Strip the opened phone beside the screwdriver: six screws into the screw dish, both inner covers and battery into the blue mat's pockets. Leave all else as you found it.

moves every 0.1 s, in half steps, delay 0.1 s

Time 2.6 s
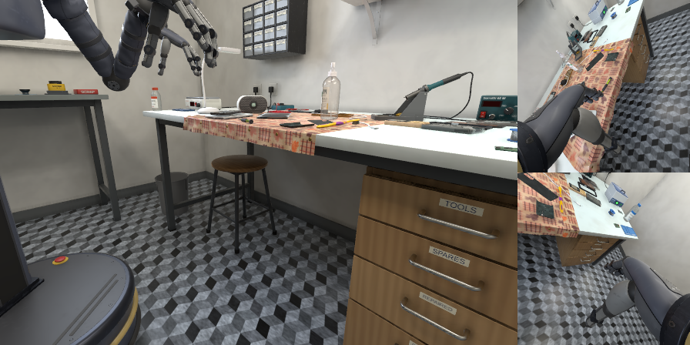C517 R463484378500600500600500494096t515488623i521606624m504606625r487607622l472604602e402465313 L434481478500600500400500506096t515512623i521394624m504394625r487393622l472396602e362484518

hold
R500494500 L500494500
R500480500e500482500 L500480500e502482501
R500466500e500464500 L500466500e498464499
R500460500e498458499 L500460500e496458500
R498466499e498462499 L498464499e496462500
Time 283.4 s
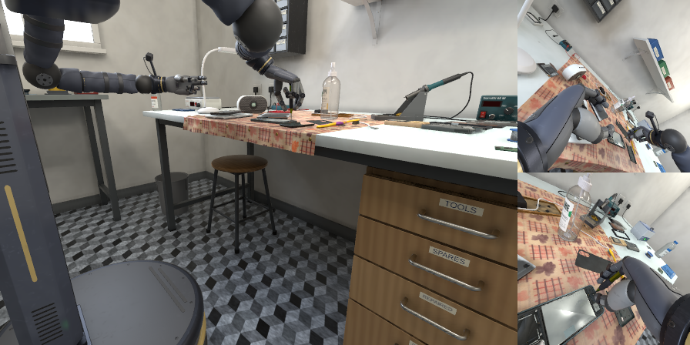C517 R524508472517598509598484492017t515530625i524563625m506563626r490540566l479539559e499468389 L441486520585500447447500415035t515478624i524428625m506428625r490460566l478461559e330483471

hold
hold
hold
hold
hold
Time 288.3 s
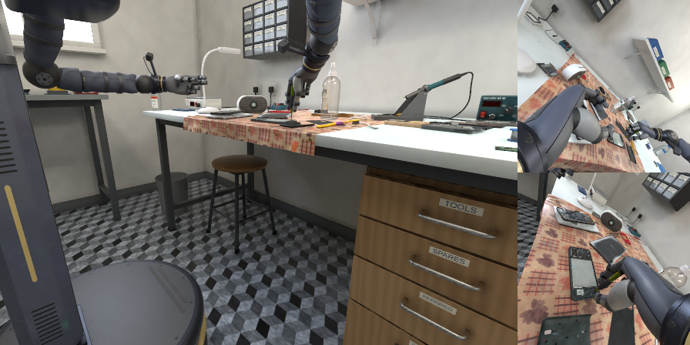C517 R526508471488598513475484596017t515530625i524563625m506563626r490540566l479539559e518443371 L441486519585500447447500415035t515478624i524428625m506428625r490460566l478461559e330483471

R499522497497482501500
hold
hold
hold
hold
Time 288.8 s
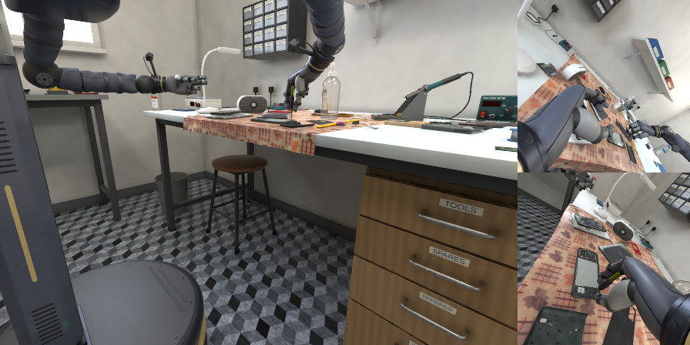C517 R526508471486598511460484590017t515530625i524563625m506563626r490540566l479539559e517444376 L441486519585500447447500415035t515478624i524428625m506428625r490460566l478461559e330483471

hold
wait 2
R498522496497524501500
R496522495497550501500e510486454
R497522491497558501500e517462459
R495522492497550501500e513462475
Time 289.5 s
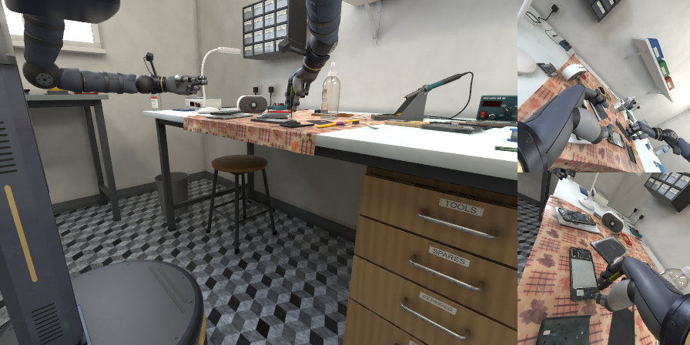C517 R526508471490598514483485597017t515530625i524563625m506563626r490540566l479539559e518442371 L441486519585500447447500415035t515478624i524428625m506428625r490460566l478461559e330483471

R496522495499540502500e510468492
R495524497499534502500e506478494
R494524494497532501500e500502493
R492522495496532502500e491530487
R493524496496538502500e480558480
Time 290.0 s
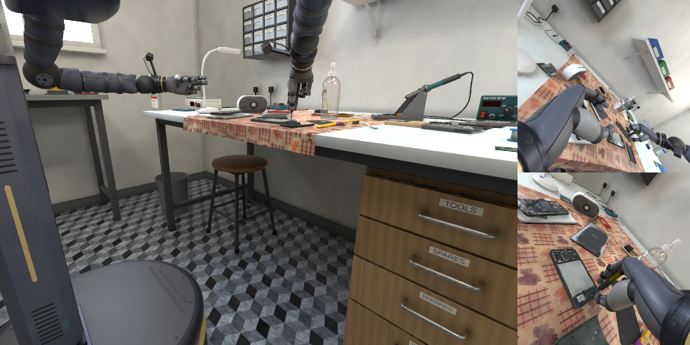C517 R526508471495598517519484597017t515530625i524563625m506563626r490540566l479539559e521434366 L441486520585500447447500415035t515478624i524428625m506428625r490460566l478461559e330483471

R496524495497550501500e469578482
R498524496497562501500e465578492
R499522497497552501500
R499522497497526501500
hold
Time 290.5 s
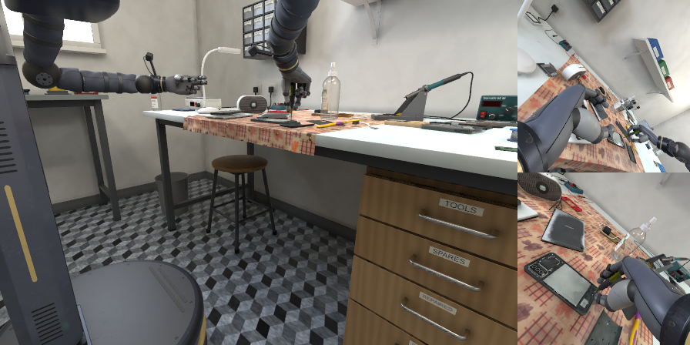C517 R525508471502598518558484580017t515530625i524563625m506563626r490540566l479539559e515449363 L441486519585500447447500415035t515478624i524428625m506428625r490460566l478461559e330483471

hold
hold
hold
hold
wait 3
R497522498497540501500
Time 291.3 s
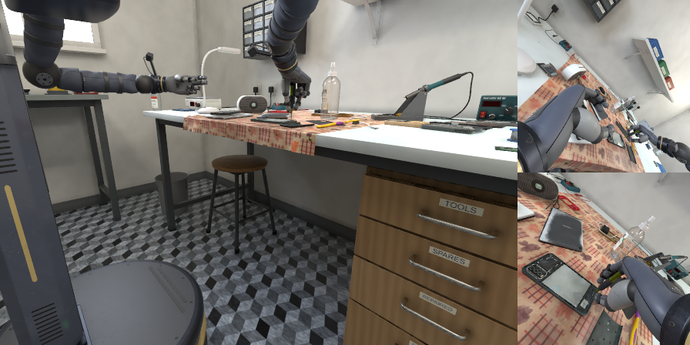C517 R525508471503598518559484579017t515530625i524563625m506563626r490540566l479539559e515450364 L441486519585500447447500415035t515478624i524428625m506428625r490460566l478461559e330483471

R496522500499578502500
R492522502499592502500e460562569
R493522503496594502500e457550589
R495522504496592502500e451544599
R496522502497586501500e448534595
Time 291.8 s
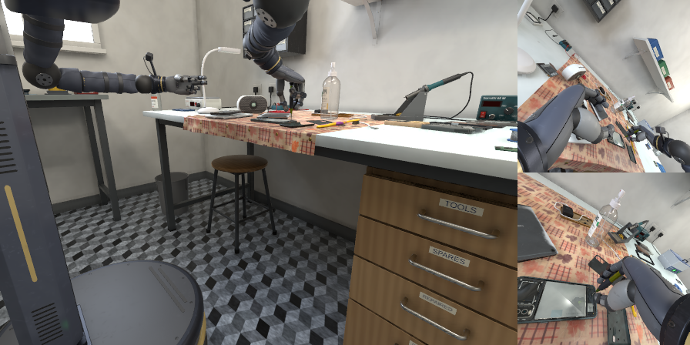C517 R525508472512598514594484529017t515530625i524563625m506563626r490540566l479539559e507461377 L441486519585500447447500415035t515478624i524428625m506428625r490460566l478461559e330483471

R496522500497554501500
hold
R500522496498504503500
R501522498
hold
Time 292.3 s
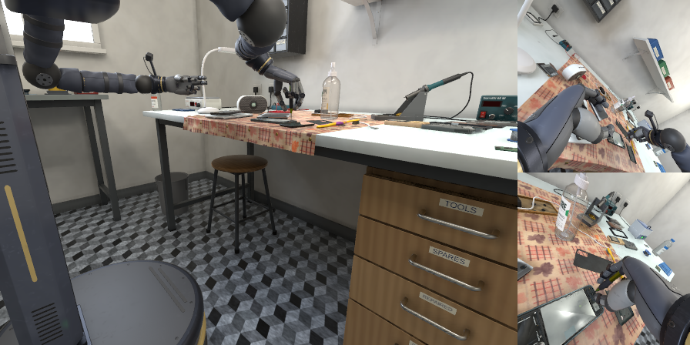C517 R524508472517598508598484488017t515530625i524563625m506563626r490540566l479539559e500465391 L441486519585500447447500415035t515478624i524428625m506428625r490460566l478461559e330483471

hold
hold
hold
hold
hold
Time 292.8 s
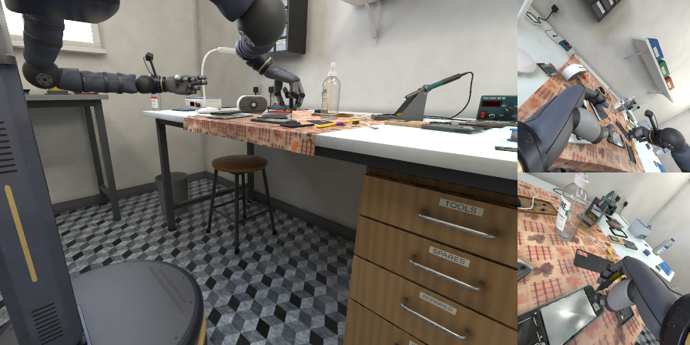C517 R524508472517598508598484488017t515530625i524563625m506563626r490540566l479539559e500465391 L441486519585500447447500415035t515478624i524428625m506428625r490460566l478461559e330483471

hold
R501522498499494502500
R502522497499486502500
R500522496496476502500
R500522496498468503500
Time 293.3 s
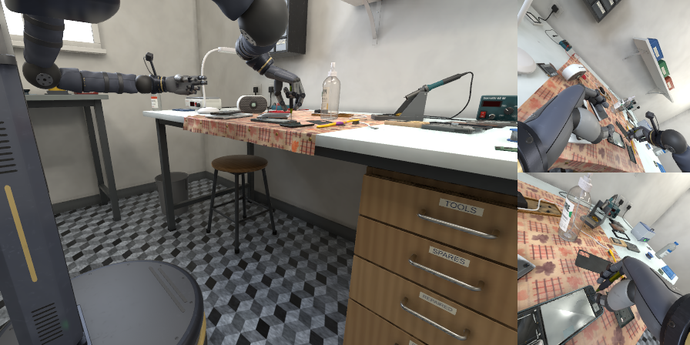C517 R524508472517598509599484495017t515530625i524563625m506563626r490540566l479539559e501465389 L441486519585500447447500415035t515478624i524428625m506428625r490460566l478461559e330483471

R502522494498458503500
R502522494498452503500e526484445
R502522494499450502500
R503522495499450502500
R503522495498450503500
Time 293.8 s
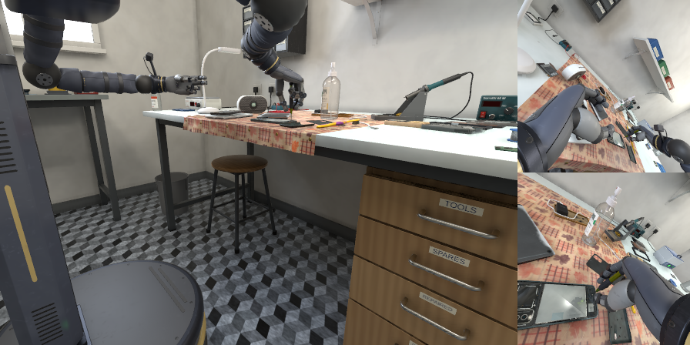C517 R525508471512598514592483535017t515530625i524563625m506563626r490540566l479539559e507461377 L441486519585500447447500415035t515478624i524428625m506428625r490460566l478461559e330483471

R502522494498450503500
R500522496498456503500
R502522497499464502500e513478475
R502522497499472502500
R500522496496480502500
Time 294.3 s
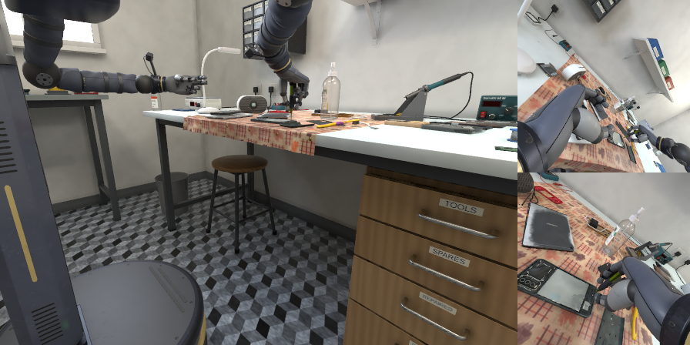C517 R525508471506598518571483568017t515530625i524563625m506563626r490540566l479539559e512454366 L441486519585500447447500415035t515478624i524428625m506428625r490460566l478461559e330483471

R500522496496490502500
hold
hold
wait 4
R499522497498494503500
R500522496498486503500
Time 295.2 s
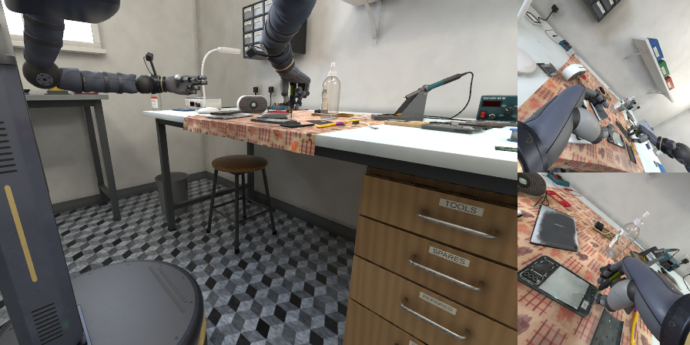C517 R525508471505598518566483573017t515530625i524563625m506563626r490540566l479539559e514452365 L441486519585500447447500415035t515478624i524428625m506428625r490460566l478461559e330483471

R500522496497480501500
R500522496497474501500
R502522497496470502500
R502522497496472502500
R500522496497478501500
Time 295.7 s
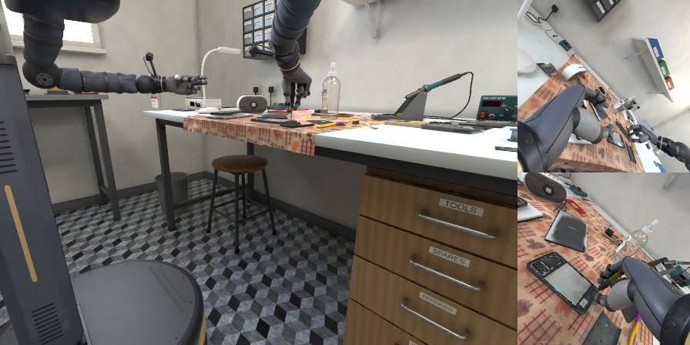C517 R525508471501598518550484585017t515530625i524563625m506563626r490540566l479539559e516448363 L441486519585500447447500415035t515478624i524428625m506428625r490460566l478461559e330483471

R500522496497484501500
R500522496498490503500
hold
hold
hold
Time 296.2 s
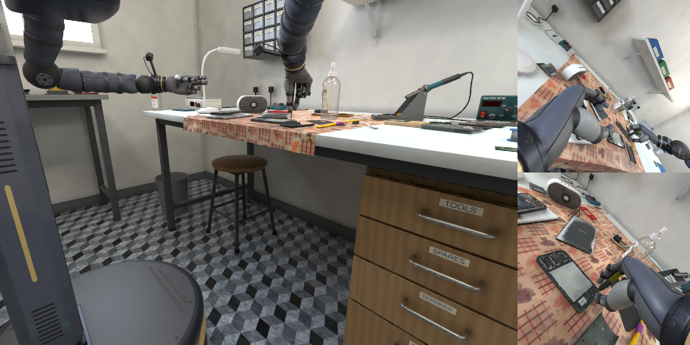C517 R525508471498598519538483591017t515530625i524563625m506563626r490540566l479539559e517444363 L441486519585500447447500415035t515478624i524428625m506428625r490460566l478461559e330483471

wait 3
Rt500506500i500495500m500494500
hold
Rt500506500i500494500m500494500
Rt500506500i500494500m500494500
Rt500501500i499499500m500494500
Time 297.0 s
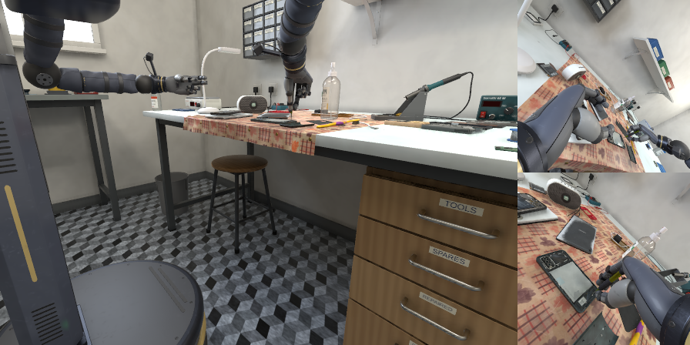C517 R525508471498598519538483591007t515536625i524558626m506557626r490540566l479539559e517444363 L441486519585500447447500415035t515478624i524428625m506428625r490460566l478461559e330483471

Rt500505498i499497499m500498498
Rt501512495i498494497m500496496r500501498l500500498
Rt502518493i498491496m500494495r500500497
Ri498491496m500493496l501500497
Rr500500497
Rr500500497l501501497
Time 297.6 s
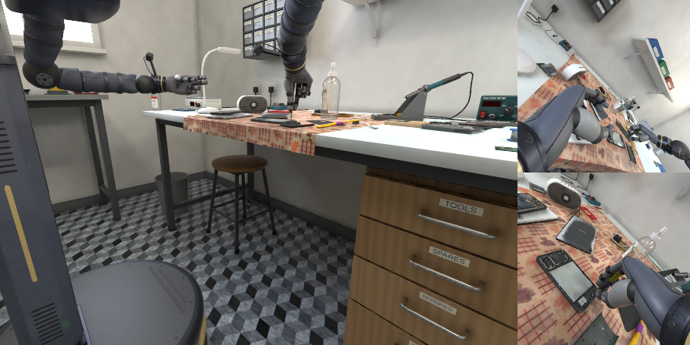C517 R525508471498598519538484591003t515538624i524557625m506555625r490540563l479539557e517444363 L441486519585500447447500415035t515478624i524428625m506428625r490460566l478461559e330483471

Ri498491497r500500497
Rr500500497l500500498
Rr500500497l500500498
hold
hold
Rr499501498l500501498
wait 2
R498512499r500502499l500501499
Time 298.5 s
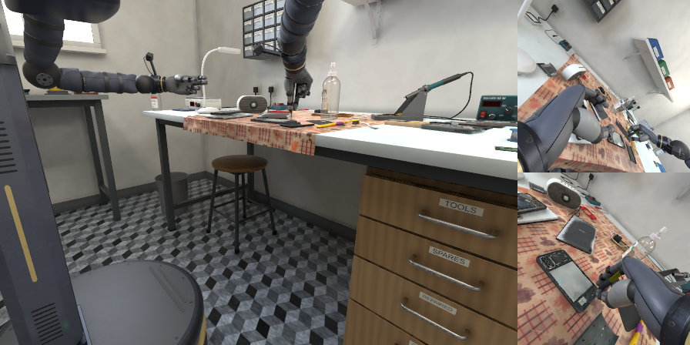C517 R525508471498598519538484591003t515538624i524557626m507555625r490541557l479541552e517444363 L441486519585500447447500415035t515478624i524428625m506428625r490460566l478461559e330483471

R499502502
R499498502
R499496502
hold
hold
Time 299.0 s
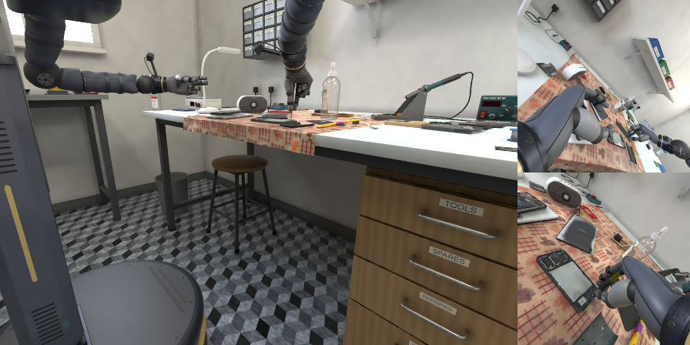C517 R525508471498599517539485591003t515538624i524558626m507555625r490542556l478542551e518444363 L442486520585500447447500415035t515478624i524428625m506428625r490460566l478461559e330483471

hold
hold
hold
hold
R498498499500512500500
R498498499500524500500
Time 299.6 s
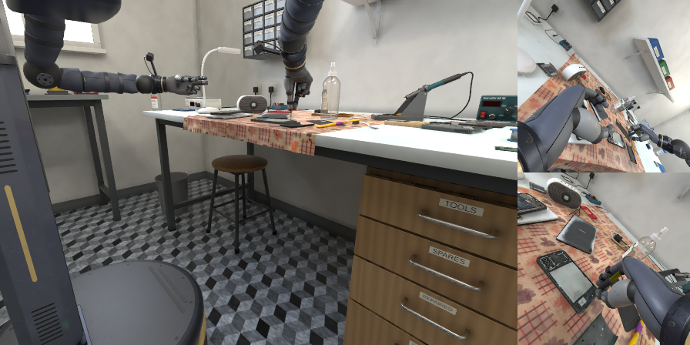C517 R525508471498598517540485591003t515538624i524558626m507555625r490542556l478542551e518444363 L442486520585500447447500415035t515478624i524428625m506428625r490460566l478461559e330483471

R497500501500528500500i498490496m499494498r500501500
R499500502500528500500e492518509
R497500501500528500500
R498500499500526500500
R500500500500516500500
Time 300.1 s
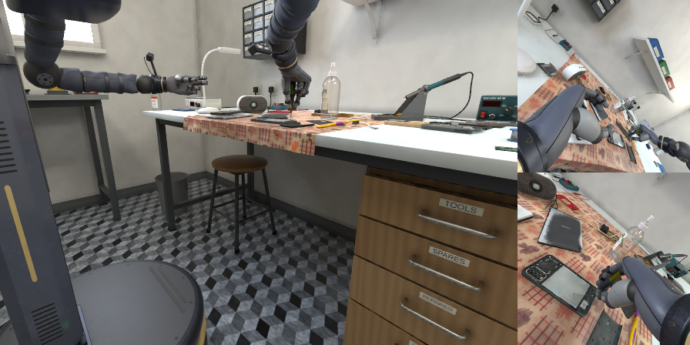C517 R525508471502598517562485577003t515538624i524557625m506554625r490543556l478542551e515449364 L442486520585500447447500415035t515478624i524428625m506428625r490460566l478461559e330483471

R500498500
hold
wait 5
R501502498
hold
R499502497
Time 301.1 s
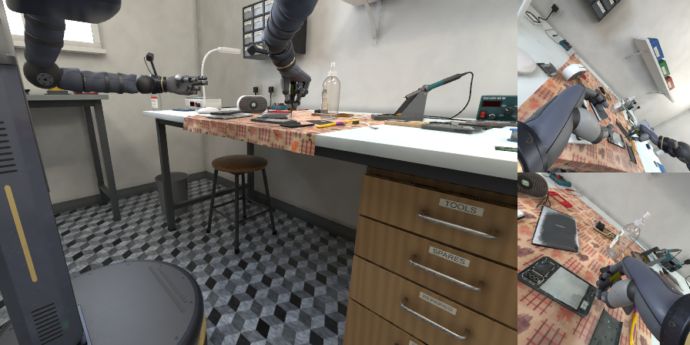C517 R525507471503598517566485574003t515538624i524557625m506554625r490543556l478542551e514451365 L442486520585500447447500415035t515478624i524428625m506428625r490460566l478461559e330483471

R498502499
R500502500
hold
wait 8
R500502500
hold
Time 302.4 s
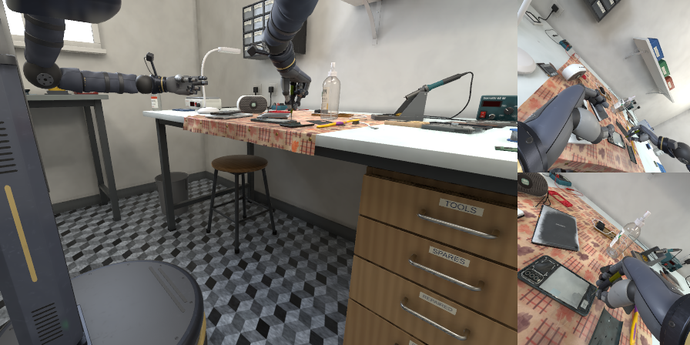C517 R525508471503598517565485574003t515538624i524557625m506554625r490543556l478542551e514451364 L442486520585500447447500415035t515478624i524428625m506428625r490460566l478461559e330483471

hold
hold
R500502500
hold
hold
hold
R500504500
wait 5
R499512497
R499520494500502500500t501517494m500496498
R499522494
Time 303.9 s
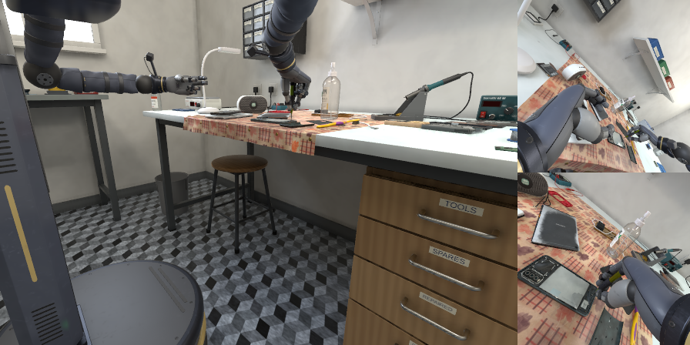C517 R525508471503598518565485574003t515538624i524557625m506554625r490543556l478542551e514451364 L442486520585500447447500415035t515478624i524428625m506428625r490460566l478461559e330483471

hold
hold
hold
hold
hold
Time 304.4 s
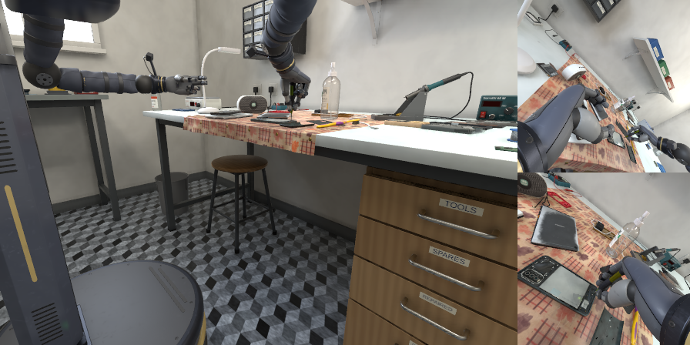C517 R525508471504598519566484573003t515538624i524557625m506555625r490543556l478542551e514452364 L441486519585500447447500415035t515478624i524428625m506428625r490460566l478461559e330483471

hold
hold
hold
hold
hold
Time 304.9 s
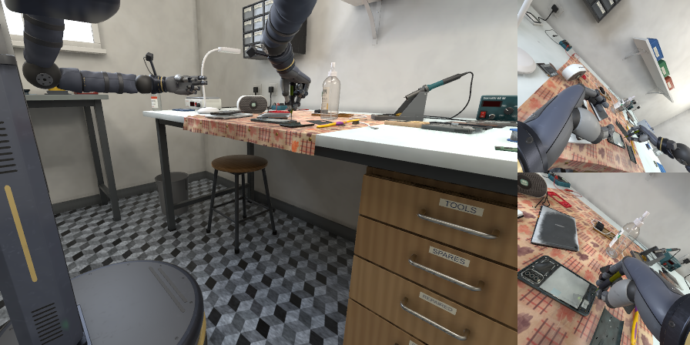C517 R525508471504598519566484573003t515538624i524557625m506555625r490543556l478542551e514452364 L441486519585500447447500415035t515478624i524428625m506428625r490460566l478461559e330483471

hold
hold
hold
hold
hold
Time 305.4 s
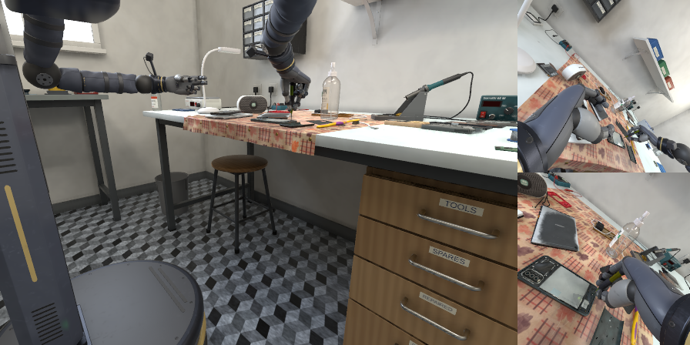C517 R525508471504598519566484573003t515538624i524557625m506555625r490543556l478542551e514452364 L441486519585500447447500415035t515478624i524428625m506428625r490460566l478461559e330483471

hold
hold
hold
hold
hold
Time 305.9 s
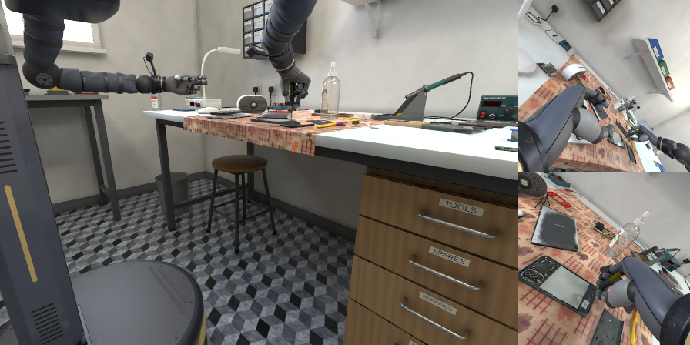C517 R525508471504598519566484573003t515538624i524557625m506555625r490543556l478542551e514452364 L441486519585500447447500415035t515478624i524428625m506428625r490460566l478461559e330483471

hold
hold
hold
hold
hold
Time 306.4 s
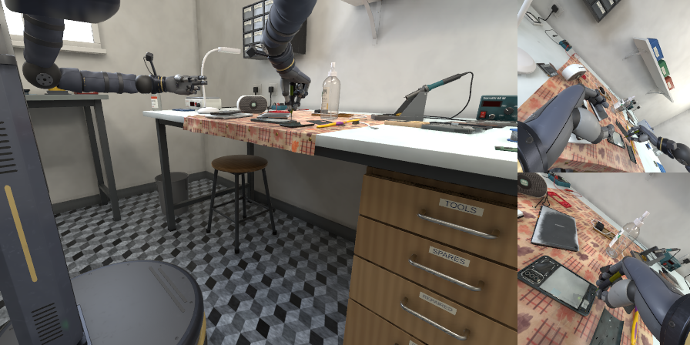C517 R525508471504598519566484573003t515538624i524557625m506555625r490543556l478542551e514452364 L441486519585500447447500415035t515478624i524428625m506428625r490460566l478461559e330483471

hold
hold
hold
Rt502515494i497489496m500495497
hold
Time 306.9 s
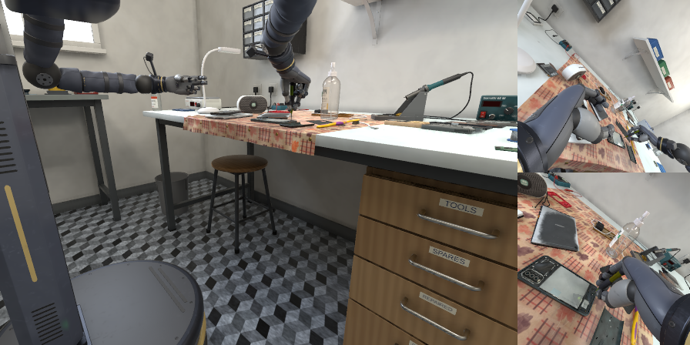C517 R525508471504598519566484573003t515538624i524557625m506555625r490543556l478542551e514452364 L441486519585500447447500415035t515478624i524428625m506428625r490460566l478461559e330483471

hold
hold
hold
hold
hold
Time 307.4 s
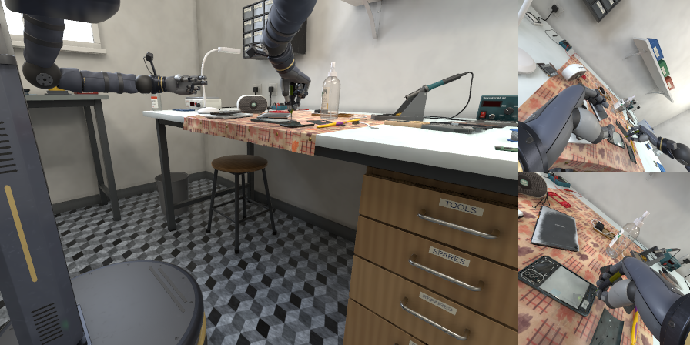C517 R525508471504598519566484573003t515538624i524557626m506555625r490543556l478542551e514452364 L441486519585500447447500415035t515478624i524428625m506428625r490460566l478461559e330483471

hold
hold
hold
hold
hold
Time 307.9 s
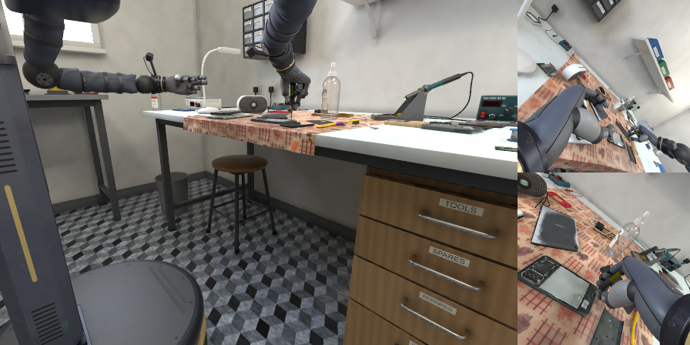C517 R525508471504598519566484573003t515538624i524557626m506555625r490543556l478542551e514452364 L441486519585500447447500415035t515478624i524428625m506428625r490460566l478461559e330483471

hold
hold
hold
hold
hold
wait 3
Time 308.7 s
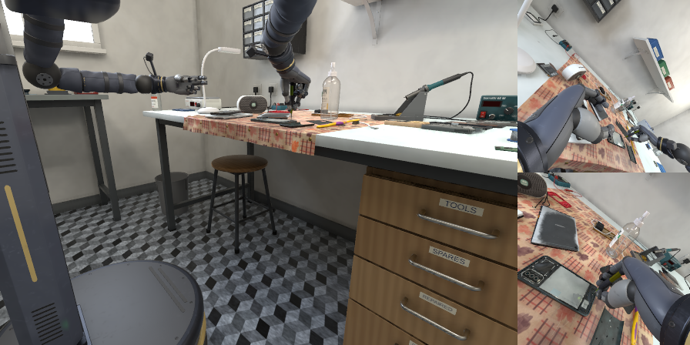C517 R525508471504598519566484573003t515538624i524557626m506555625r490543556l478542551e514452364 L441486519585500447447500415035t515478624i524428625m506428625r490460566l478461559e330483471

hold
R502522494
hold
hold
hold
hold
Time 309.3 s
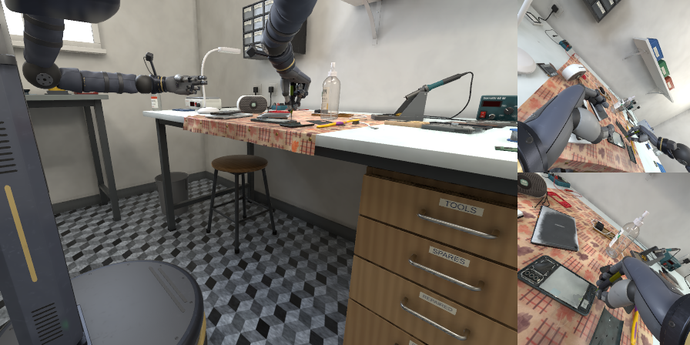C517 R525508471504598519566484573003t515538624i524557626m506555625r490543556l478542551e514452364 L441486519585500447447500415035t515478624i524428625m506428625r490460566l478461559e330483471

hold
Rt503516494m500496498
hold
hold
hold
hold
